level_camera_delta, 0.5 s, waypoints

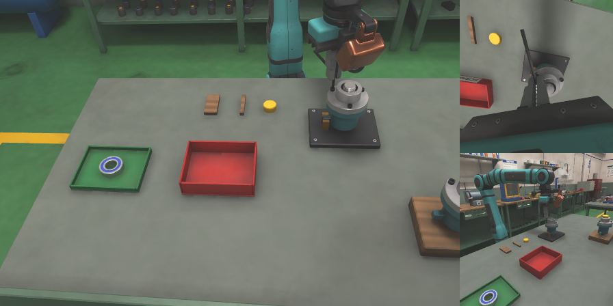R 178 517 702, 1 100 -1, 95 0 32, 4. Camera 662, -5 73 68, 100 7 0

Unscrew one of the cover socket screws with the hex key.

R504501499500637500496
